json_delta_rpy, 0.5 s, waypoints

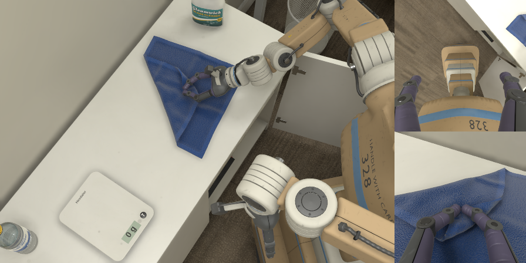R 432 -480 754, 83 -19 -53, -23 -97 -1, 0, tips 0 -7 148, 0 9 149. L 361 -8 1111, -7 0 -100, 0 -100 0, 126, tips 0 75 146, 0 -74 147. Camera 490 146 1996, -5 -37 -93, -98 20 -3

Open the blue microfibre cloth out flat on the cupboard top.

{"right": {"position": {"x": 0.2, "y": 0.0, "z": -0.4}, "grip": 0.25, "thumb": {"thumb_x": 0.0, "thumb_y": -18.8, "thumb_z": -1.3}, "index": {"index_x": 0.0, "index_y": 15.7, "index_z": -2.5}}, "left": {"position": {"x": 0.1, "y": -0.1, "z": -0.1}}}
